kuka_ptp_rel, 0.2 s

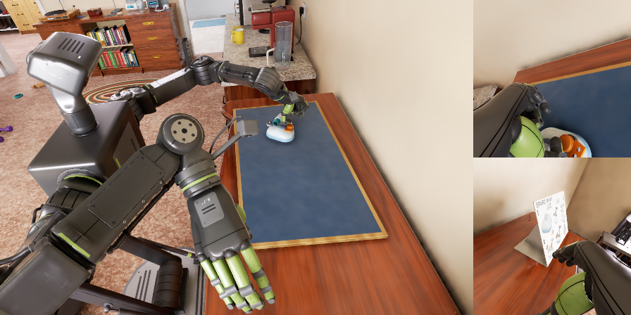R joints 149 60 -119 117 -107 115 -57, 424 -390 1217, 35 -14 -93, 14 -97 20, 96, tips 15 -12 123, 21 106 124, 4 106 125, -13 107 122, -28 104 102. L joints 96 37 -88 84 56 -88 78, 620 235 1043, 3 1 -100, -85 -53 -4, 24, tips 16 -20 106, 17 -74 108, 6 -44 74, -10 -40 66, -21 -39 60. Torso joints 412. Base. Camera 422 -602 1619, -2 75 -66, 100 -4 -9

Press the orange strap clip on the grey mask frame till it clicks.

L: PTP_REL {A1 -0.74, A2 -0.21, A3 -0.17, A4 0.13, A5 -0.56, A6 0.37, A7 0.63}
